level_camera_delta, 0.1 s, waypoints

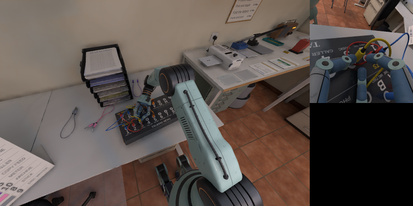R -100 570 328, -28 45 -85, -95 0 31, 22, tips 0 -18 146, 17 9 146, -16 11 145. Base. Camera 1394, 0 79 62, 100 0 0

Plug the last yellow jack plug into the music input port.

R498503497500501500509t500497502i503502501m493503501 B500501500
